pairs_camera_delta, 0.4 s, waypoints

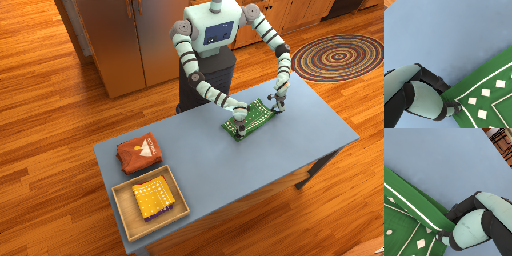R 265 32 1483, -20 25 95, 41 90 -15, 3, tips 13 32 104, 18 47 105, 4 48 106. L 502 -104 1587, -35 29 89, -69 -73 -3, 1, tips 14 -33 104, 18 -48 106, 4 -45 105. Base. Camera 2098, 3 -57 -82

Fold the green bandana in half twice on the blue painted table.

R: position x=-1 y=-1 z=+1 rotation rx=-1.2 ry=+0.7 rz=-0.5 grip=+13 thumb thumb_x=+0 thumb_y=-7 thumb_z=+0 index index_x=-1 index_y=+7 index_z=+0 middle middle_x=+0 middle_y=+6 middle_z=-1 | L: position x=+0 y=-1 z=+0 rotation rx=-1.0 ry=+1.0 rz=-0.8 grip=+14 thumb thumb_x=-1 thumb_y=+7 thumb_z=+0 index index_x=+0 index_y=-6 index_z=+0 middle middle_x=+0 middle_y=-9 middle_z=+0 | base forward=+0 left=+0 turn_left=+0.0
